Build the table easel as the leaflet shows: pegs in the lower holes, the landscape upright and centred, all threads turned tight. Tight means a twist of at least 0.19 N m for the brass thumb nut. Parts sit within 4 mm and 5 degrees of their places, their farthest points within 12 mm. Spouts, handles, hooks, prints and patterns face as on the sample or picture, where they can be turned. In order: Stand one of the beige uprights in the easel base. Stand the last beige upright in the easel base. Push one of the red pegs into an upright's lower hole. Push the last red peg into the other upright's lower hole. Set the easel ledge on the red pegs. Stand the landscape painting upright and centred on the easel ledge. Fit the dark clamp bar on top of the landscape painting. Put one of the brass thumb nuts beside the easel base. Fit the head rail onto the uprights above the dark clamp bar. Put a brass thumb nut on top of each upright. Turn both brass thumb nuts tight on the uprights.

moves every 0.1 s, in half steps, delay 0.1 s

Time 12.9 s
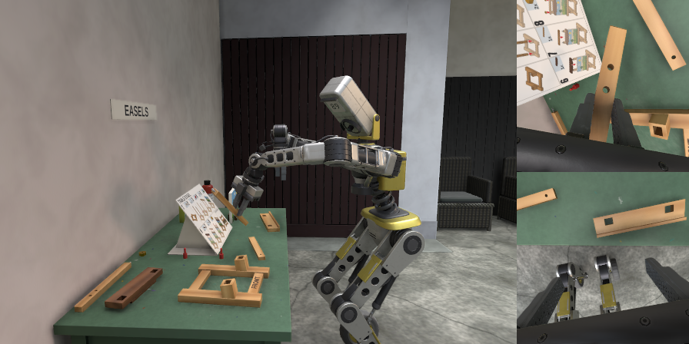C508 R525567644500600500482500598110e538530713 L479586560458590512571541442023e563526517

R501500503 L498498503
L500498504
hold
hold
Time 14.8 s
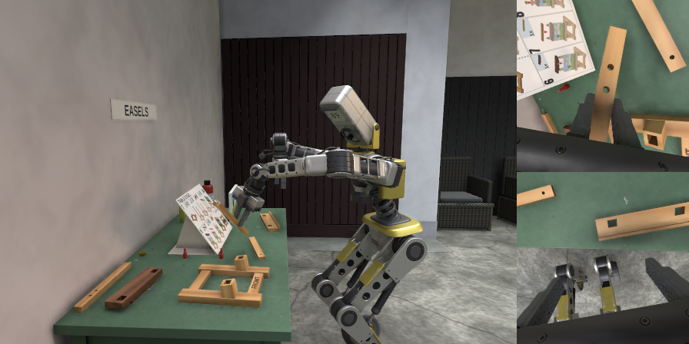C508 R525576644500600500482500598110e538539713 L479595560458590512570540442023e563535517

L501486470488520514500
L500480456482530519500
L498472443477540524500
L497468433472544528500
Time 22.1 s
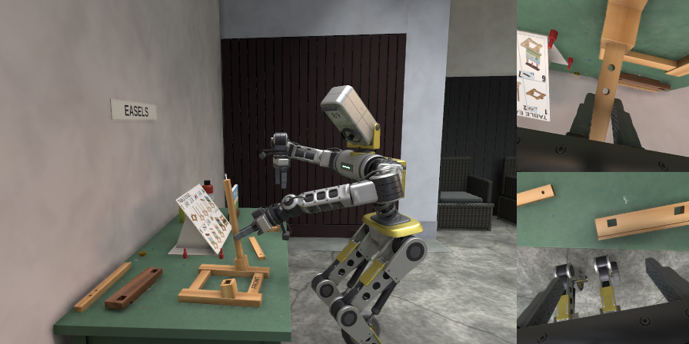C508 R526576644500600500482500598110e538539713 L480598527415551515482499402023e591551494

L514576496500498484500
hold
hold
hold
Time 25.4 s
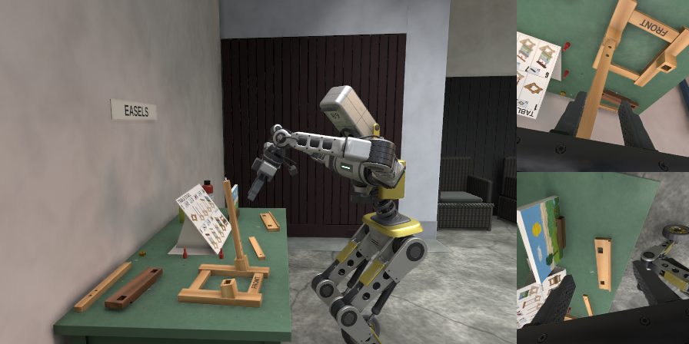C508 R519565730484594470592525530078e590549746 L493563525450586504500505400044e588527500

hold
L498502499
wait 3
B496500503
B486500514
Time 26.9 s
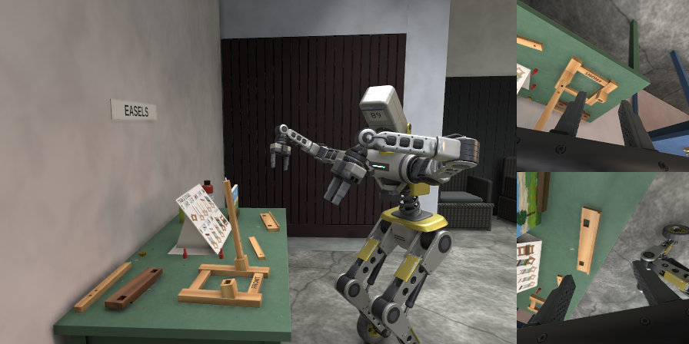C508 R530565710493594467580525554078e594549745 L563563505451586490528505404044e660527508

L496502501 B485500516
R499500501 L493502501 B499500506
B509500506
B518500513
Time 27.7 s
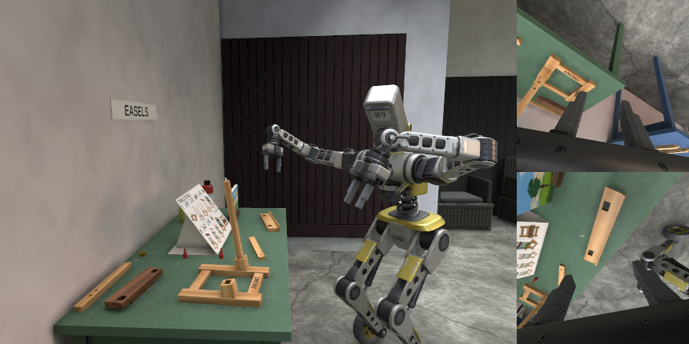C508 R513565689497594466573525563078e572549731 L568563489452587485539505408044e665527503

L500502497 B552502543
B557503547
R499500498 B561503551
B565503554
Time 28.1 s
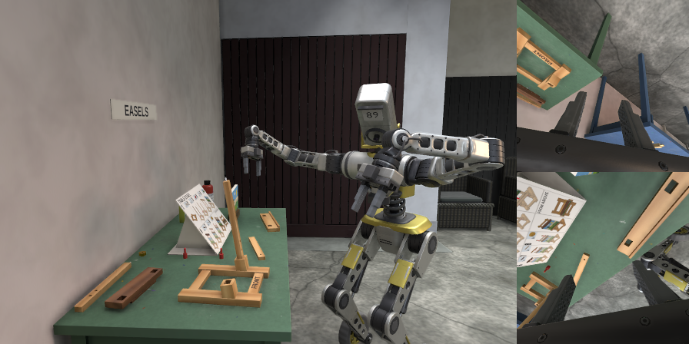C508 R486565653502594466564525573078e539549704 L569563464455587478551505414044e663527491

B568503556
B569504557
B570504557
B570504557
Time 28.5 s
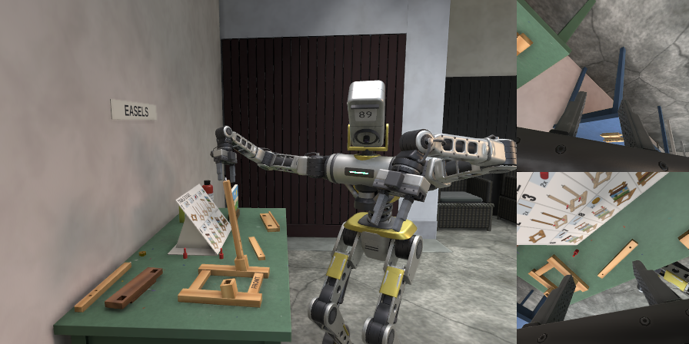C508 R459565606508594467550525583078e503549664 L574563433459587471565505424044e662527477

B568504556
B566503555
B562503552
B558503548
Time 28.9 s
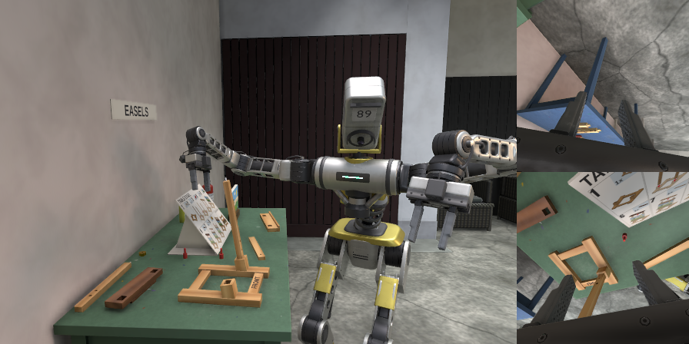C508 R442565556513594469535525590078e476549621 L584563405465587464577505437044e664527463

B554502544
B548502540
B542501535
B535501529
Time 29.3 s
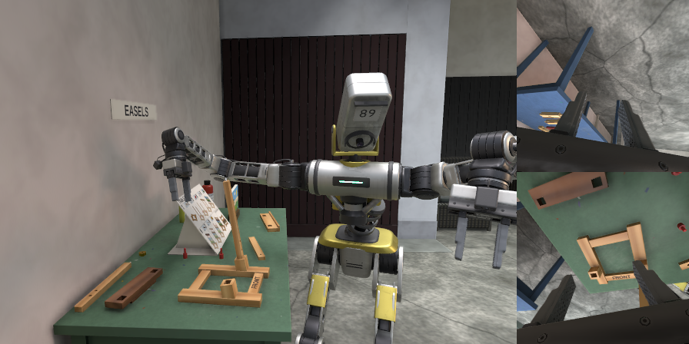C508 R436565517517594471524525594078e460549586 L595563385470587460584505447044e667527453

R500500502 B527500522
B519500516
R500498506 L498498502 B511500509
hold
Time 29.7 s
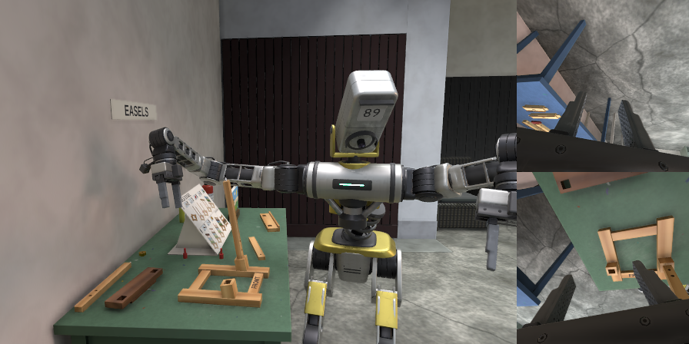C508 R434565501518594472519525595078e455549571 L600563378472587459587505451044e668527448

hold
R500500500
hold
hold
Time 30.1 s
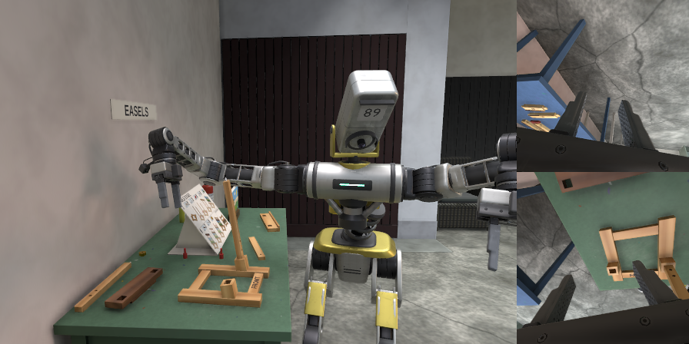C508 R434565502518594472519525595078e455549572 L600563378472587459587505451044e668527448

hold
E497499
E483496
E458491
E427485
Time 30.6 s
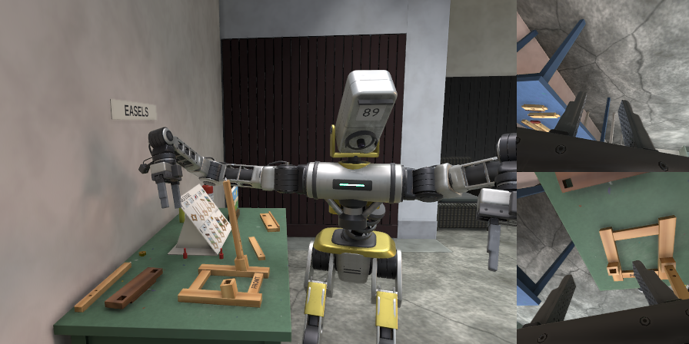C508 R434565502518594472519525595078e455549572 L600563378472587459587505451044e668527448

E397480
E372474
E353470
E343468
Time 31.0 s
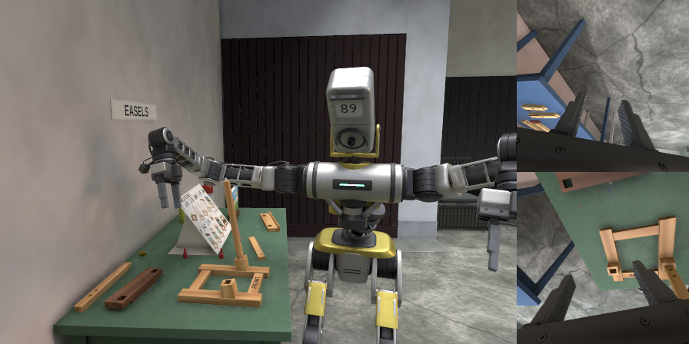C508 R434565502518594472519525595078e455549572 L600563378472587459587505451044e668527448

E341468
E348469
E363472
E385477
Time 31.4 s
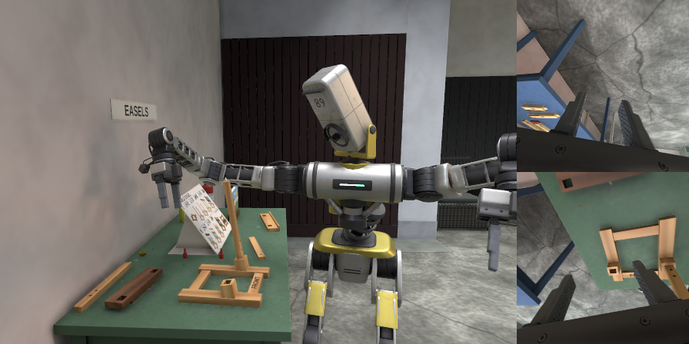C508 R434565502518594472519525595078e455549572 L600563378472587459587505451044e668527448

E414483
E447489
hold
hold
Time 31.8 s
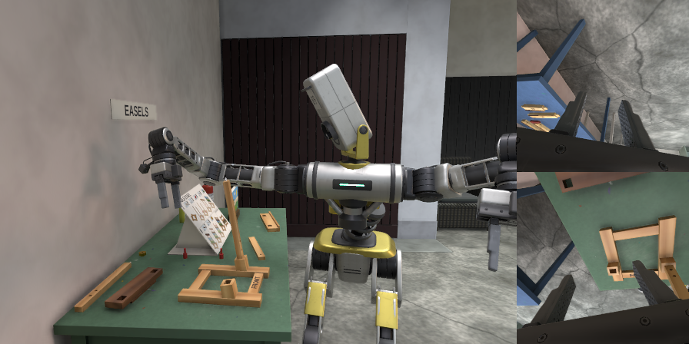C508 R434565502518594472519525595078e455549572 L600563378472587459587505451044e668527448

hold
hold
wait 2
R492508502500506500500
R482520503500516498500
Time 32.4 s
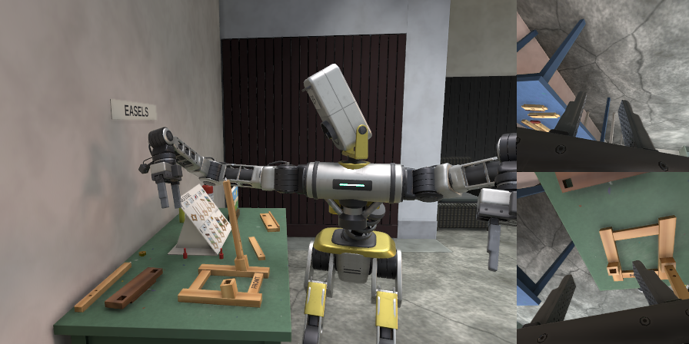C508 R434565502518594471519525595078e456549572 L600563378472587459587505451044e668527448

R468538509500530496500
R454552511500542494500
R442568514498552492500
R432578516496560490500
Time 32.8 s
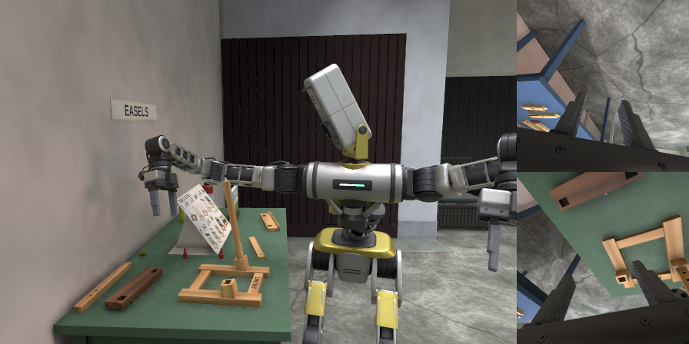C508 R426575503514594467544524587078e458549577 L600563378472587459587505451044e668527448

R430580516496562488500
R430580516496562488500
R430580516494562488500
R427580518492562486500
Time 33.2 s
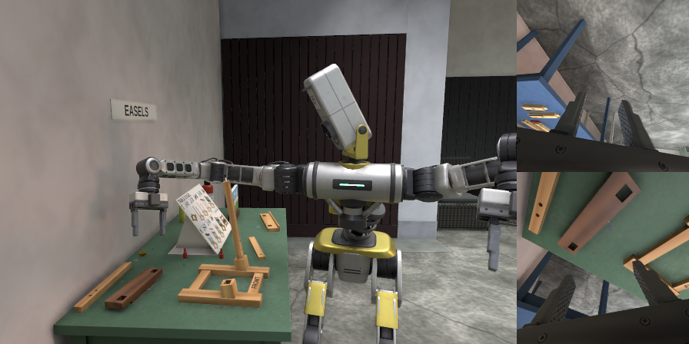C508 R410592507505592460580520557078e459549579 L600563378472587459587505451044e668527448

R428580516490562486500
R430580514490560486500
R438572512490554486500
R448560511490546486500
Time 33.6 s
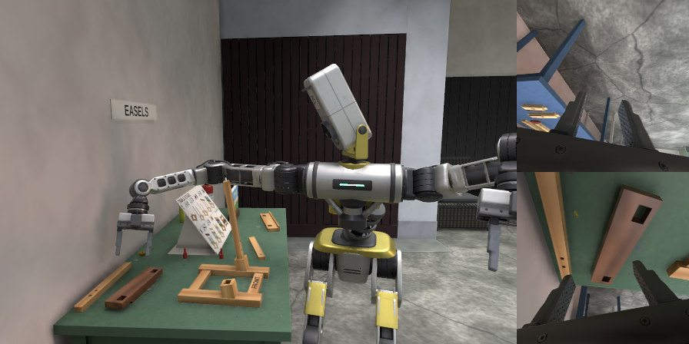C508 R395610511496589454598511514078e456550574 L600563378472587459587505451044e668527448

R462542509492532490500
R476524505494518496500
R490510502498508500500
hold
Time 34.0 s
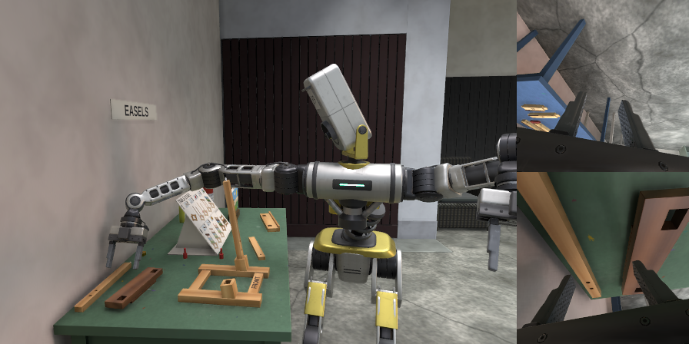C508 R388618513492586450600505492078e455551570 L600563378472587459587505451044e668527448

hold
R500500500500500500500
hold
R496502498
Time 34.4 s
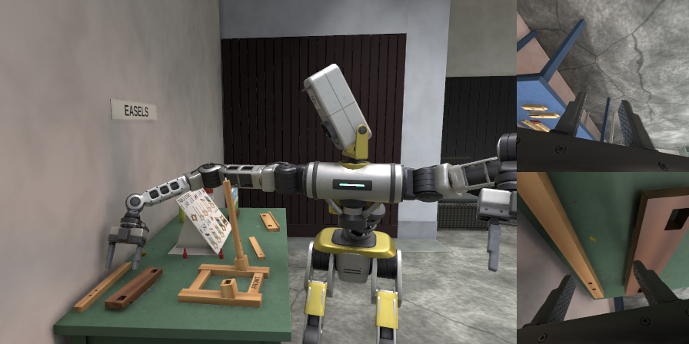C508 R388618513491587451600505492078e455551570 L600563378472587459587505451044e668527448

R492506496
R486514494
R482520490
R482528486
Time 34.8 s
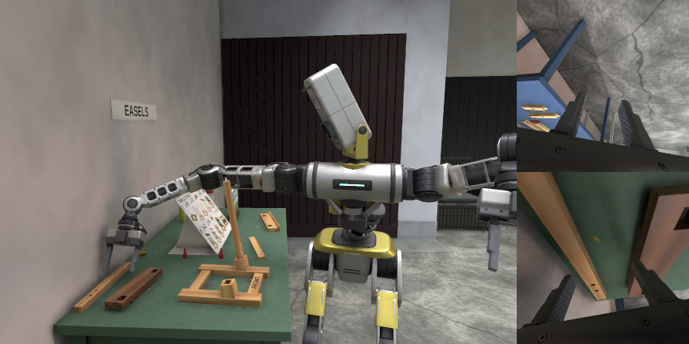C508 R385621511491587451600505492078e453552565 L600563378472587459587505451044e668527448

R486534484
R490532484500502500500
R494524486
R498514492
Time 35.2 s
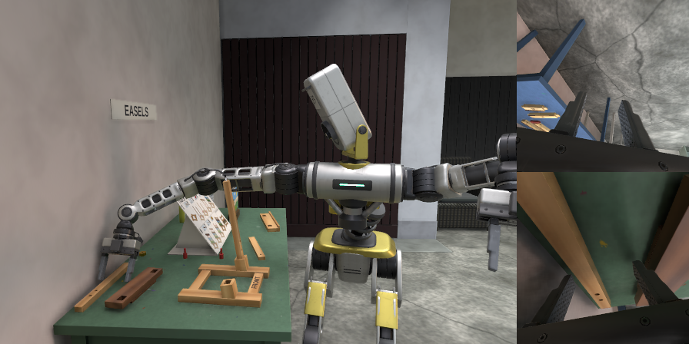C508 R383627508491587451599505491078e451555558 L600563378472587459587505451044e668527448

R500508498500500500460
R500502498500500500460
R502500498500500500460
R500500500500500500462
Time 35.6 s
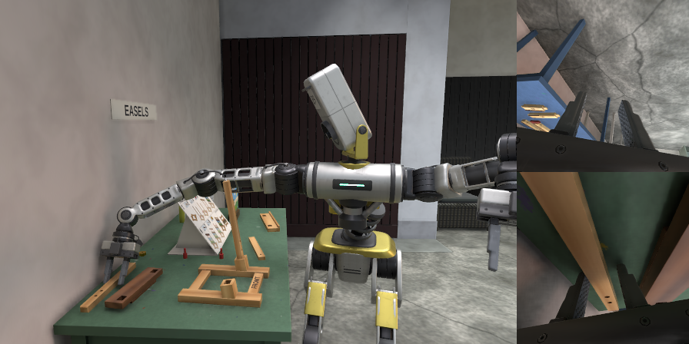C508 R383628507491587451599505491038e451555557 L600563378472587459587505451044e668527448

hold
hold
hold
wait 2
R502498500
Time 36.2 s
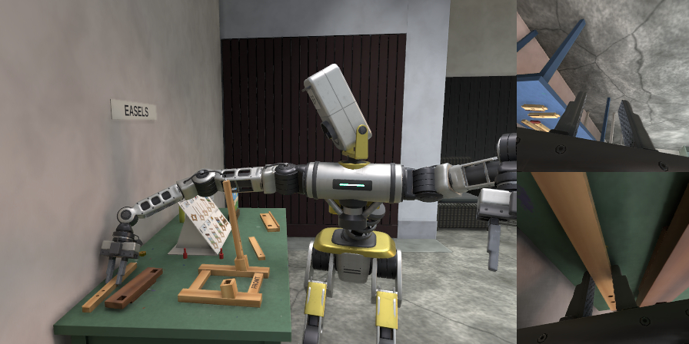C508 R382628507491586451599505491023e451556557 L600563378472587459587505451044e668527448

R504492498
R508478498
R512464496500498502500
R522450489502494502500
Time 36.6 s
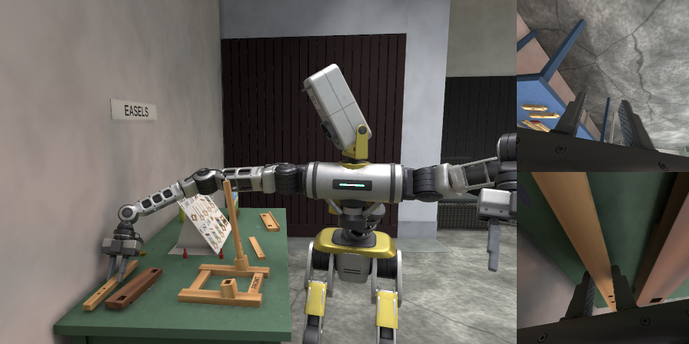C508 R384624507491587451600506492023e452554561 L600563378472587459587505451044e668527448

R531440477502488504500
R539434463504480508500
R547434451508474512500
R554432445510468516500
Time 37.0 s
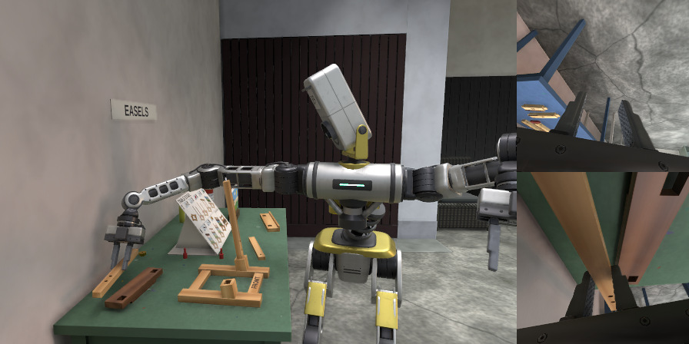C508 R394608498492588454599513509023e454551568 L600563378472587459587505451044e668527448

R559430448509464518500
R563430454511462518500
R565430458512460516500
R569428464512456516500
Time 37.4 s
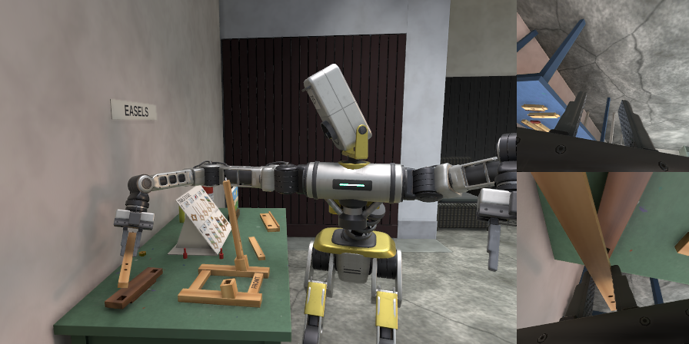C508 R406595489493591459591523535023e454550569 L600563378472587459587505451044e668527448

R573428472512454516500
R575428478512454516500
R576428484512454516500
R580430492512452516500
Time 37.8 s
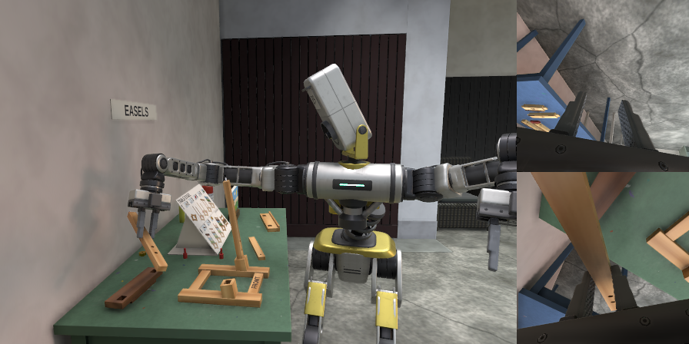C508 R423579484494593465569530566023e453549566 L600563378472587459587505451044e668527448

R582432500512450516500
R584434504514448514500
R588434506514448512500
R588436510512448512500
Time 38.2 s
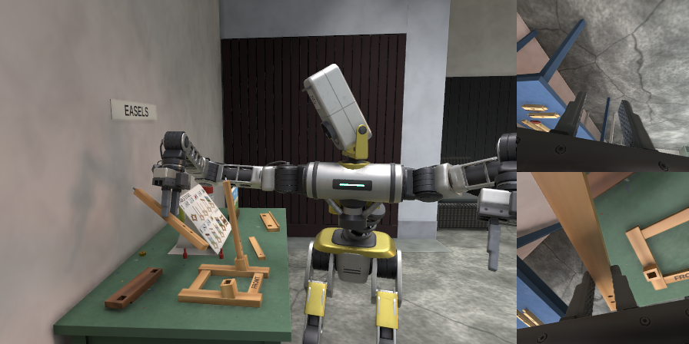C508 R441564485494596471535529589023e452548562 L600563378472587459587505451044e668527448

R586442512512448510500e495482470
R570456510510458508500e497480472
R552470507508470504500e499486478
R544476507508474502500e500482484
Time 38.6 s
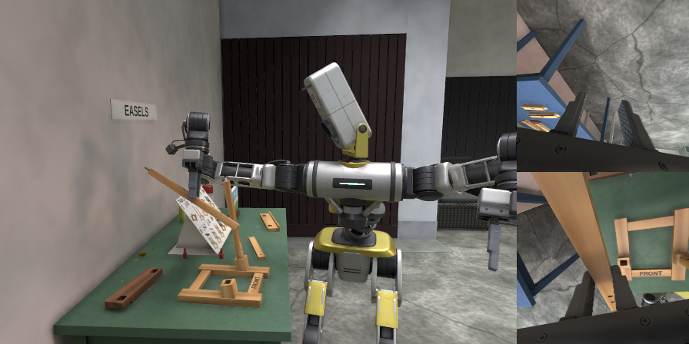C508 R456554487495597477504523597023e451545556 L600563378472587459587505451044e668527448

R542474505506474504500e502472490
R548472505506470504500e504462494
R560468508508464504500e506454494
R570464510508460506500e510444490
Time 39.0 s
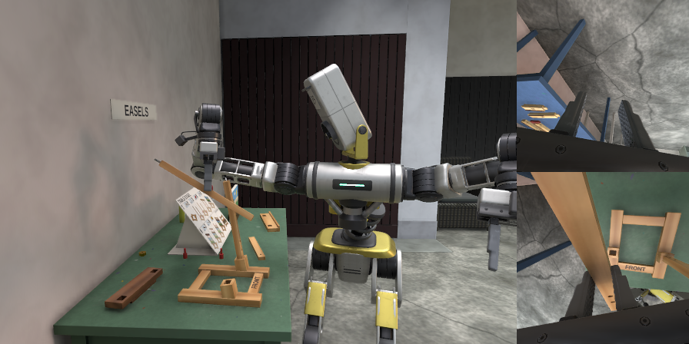C508 R467548489497598481480518596023e452537554 L600563378472587459587505451044e668527448

R580460508510452508500e513440480
R592458503512444506500e515436464
R600460495512440504500e519434453
R600466487512438504500e526432445
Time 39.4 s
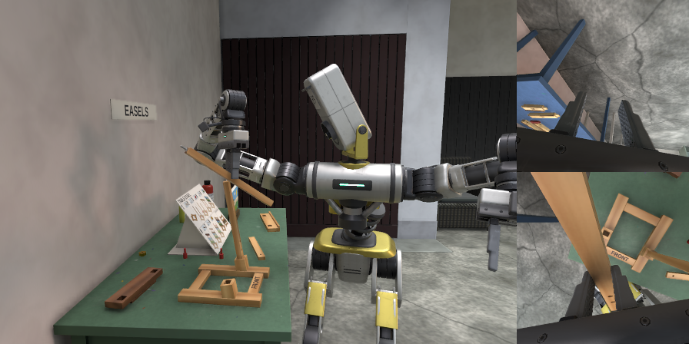C508 R486539489498599488443508582023e455523547 L600563378472587459587505451044e668527448

R599472477512438502500e532434437
R597476467512440500500
R587484460510446498500
R573490460508454498500
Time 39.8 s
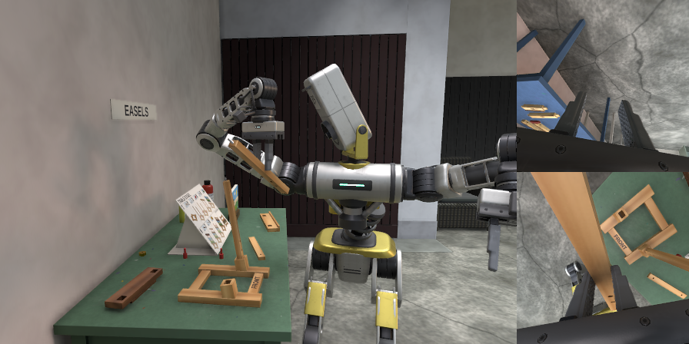C508 R507534483499600497413501549023e463510532 L600563378472587459587505451044e668527448

R553494469506468498500
R533496479502480500500
R514498488500490500500
hold
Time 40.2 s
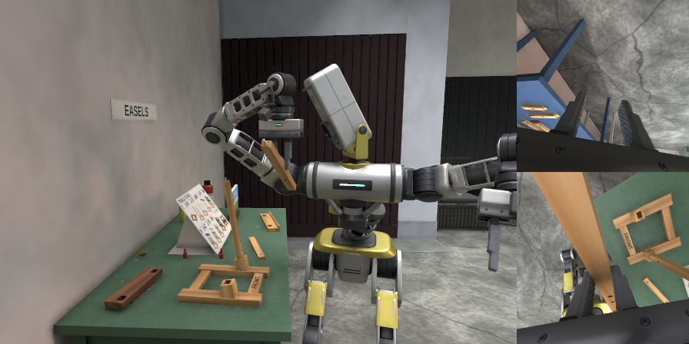C508 R515533478500600500405500532023e468506524 L600563378472587459587505451044e668527448

hold
hold
B500500494
B500500482
L498500500 B500500467
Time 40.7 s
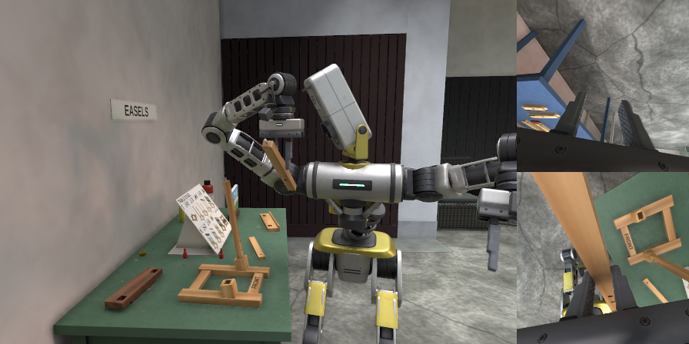C508 R515533478500600500406500534023e467506527 L598563378471587459586505450044e666527446

R498500502 L496500500 B500500453
B500500442
B500500434
L498500500 B500500430
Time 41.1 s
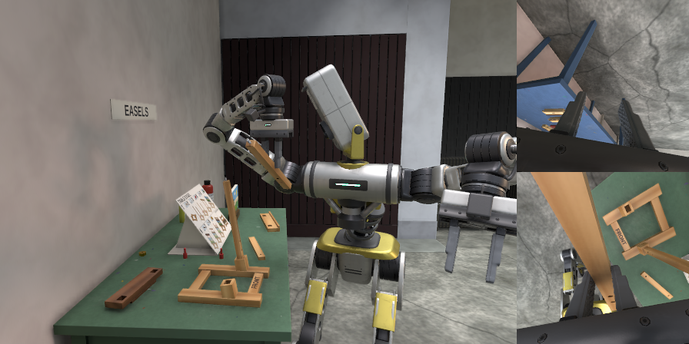C508 R505533491500600500413500550023e467507546 L569563377464587465576505435044e649527433

B500500428
B500500430
B500500436
B500500445
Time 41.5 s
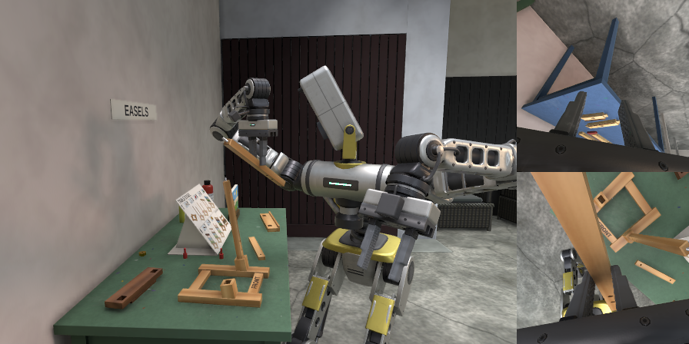C508 R498533507500600500424500565023e472507570 L539563382459587472563505422044e626527421

B500500457
L502498499 B500500470
L504500498 B500500485
L504500498 B497500490
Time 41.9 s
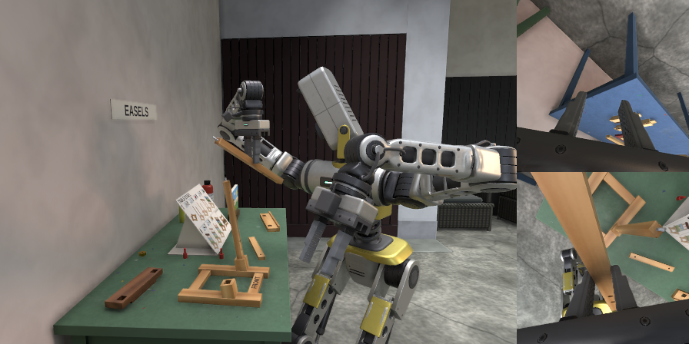C508 R495533517500600500433500574023e475507581 L521563389456587477553505415044e614527417

R501500497 L504500498 B491500481
L501498502 B483500464
R500498504 L497498504 B476501449
B472502440
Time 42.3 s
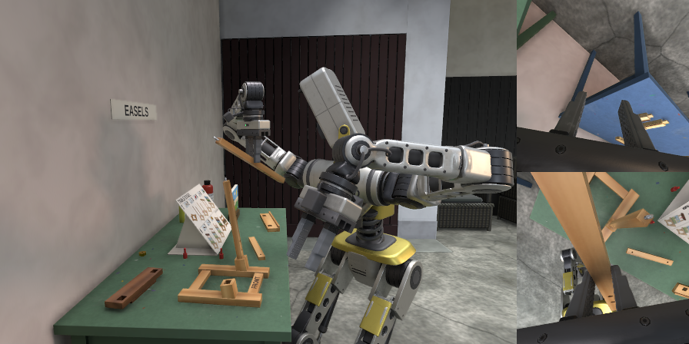C508 R498533530500600500441500580023e485507595 L511563399453587482544505410044e607527419

B472502439
L500500500 B475501445
L500500500 B481501457
B489500474
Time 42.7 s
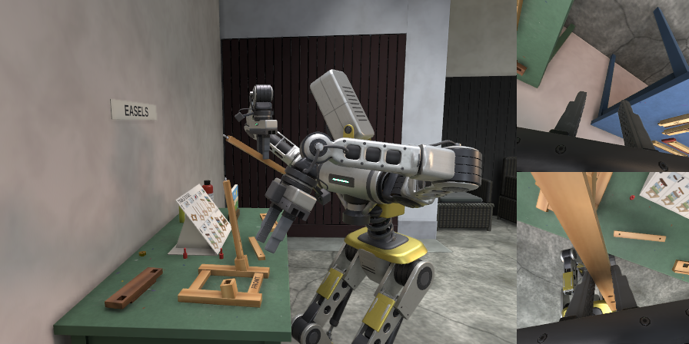C508 R506533549500600500453500588023e505507617 L499563418451587489530505405044e596527423

R499500496501500499500 L502502496
L502502496
hold
hold
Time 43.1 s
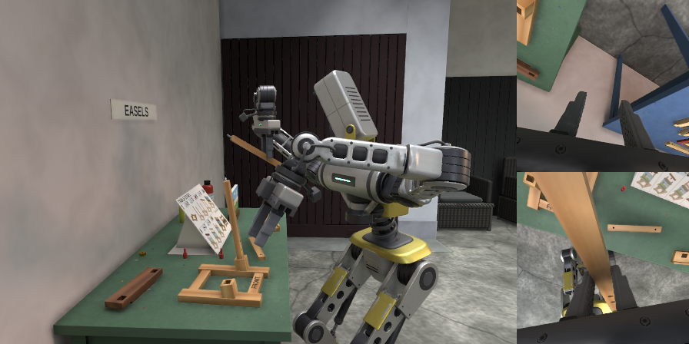C508 R507533552500600500456500590023e506506618 L497563421451587491527505404044e595527423

hold
hold
E501500
E513501
E538503
